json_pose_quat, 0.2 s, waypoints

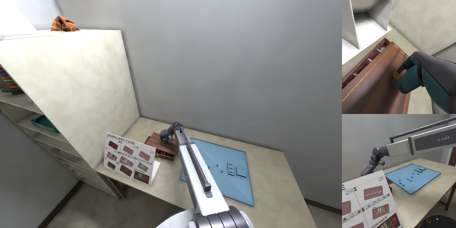R 687 68 100, 0 0 -100, 55 83 0, 1, tips 17 32 122, 17 64 123, 7 33 70, -8 28 64, -17 31 56. Base. Camera 38 152 934, 76 -17 -63, -22 -98 0
{"arm": {"position": [0.687, 0.068, 0.100], "rotation": [0.000, 0.288, 0.958, 0.000], "gripper": 0.001, "thumb": [0.017, 0.032, 0.122], "index": [0.017, 0.064, 0.123], "middle": [0.007, 0.033, 0.070], "ring": [-0.008, 0.028, 0.064], "little": [-0.017, 0.031, 0.056]}, "base": [0.000, 0.000, 0.000]}

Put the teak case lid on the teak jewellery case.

{"arm": {"position": [0.680, 0.095, 0.097], "rotation": [0.001, 0.302, 0.953, 0.000], "gripper": 0.000, "thumb": [0.021, 0.062, 0.107], "index": [0.021, 0.035, 0.112], "middle": [0.007, 0.032, 0.071], "ring": [-0.008, 0.028, 0.063], "little": [-0.017, 0.031, 0.057]}}
